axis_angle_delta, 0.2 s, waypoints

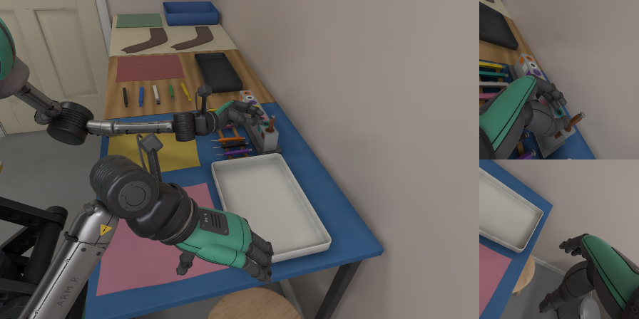R 516 -210 931, 0 0 -100, 100 0 0, 96, tips 15 -12 123, 21 106 124, 4 106 125, -13 107 122, -28 104 102. L 681 255 881, 95 -16 -26, -17 -99 -1, 18, tips 16 -30 125, 24 -63 126, 6 -64 125, -10 -42 60, -22 -41 54. Base. Camera 478 -461 1349, 16 75 -64, 98 -17 5

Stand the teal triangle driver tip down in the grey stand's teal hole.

right position: 0.0 0.0 0.0; rotation: -1.00 -0.02 0.03 0.1; thumb: 0.0 0.0 0.0
left position: -3.1 5.2 0.6; rotation: 0.21 0.96 0.17 27.0; gripper: 1.8; thumb: 0.0 0.1 0.0; index: 0.0 0.1 0.0; middle: 0.0 0.0 0.0; ring: 0.0 0.1 0.5; little: 0.1 0.2 0.4
base: 0.0 0.1 0.0
